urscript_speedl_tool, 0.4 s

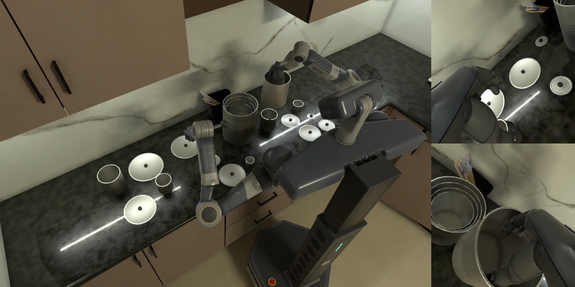R 283 903 1143, 5 99 -9, -51 10 85, 72, tips 15 6 126, 21 78 126, 4 107 128, -14 104 122, -27 80 109. L -93 980 826, 0 100 0, 40 0 -92, 69, tips 15 -5 124, 24 -89 125, 6 -89 125, -10 -40 66, -21 -39 60. Base. Camera 1321, -1 77 64, 100 2 0

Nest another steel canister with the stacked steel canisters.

speedl(in_tool([0.001, 0.001, 0.000, 0.00, 0.00, 0.00]), a=5) # right
rq_move(0) # right
set_thumb([0.000, 0.000, 0.000]) # right
set_index([0.000, 0.000, 0.000]) # right
set_middle([0.000, 0.000, 0.000]) # right
set_ring([0.000, 0.000, 0.000]) # right
set_little([0.000, 0.000, 0.000]) # right
speedl(in_tool([-0.001, -0.001, 0.000, 0.00, 0.00, 0.00]), a=5) # left
rq_move(70) # left
set_thumb([0.000, 0.000, 0.000]) # left
set_index([0.000, 0.000, 0.000]) # left
set_middle([0.000, 0.000, 0.000]) # left
set_ring([0.000, 0.000, 0.000]) # left
set_little([0.000, 0.000, 0.000]) # left
set_base([-0.045, 0.272, -0.173])
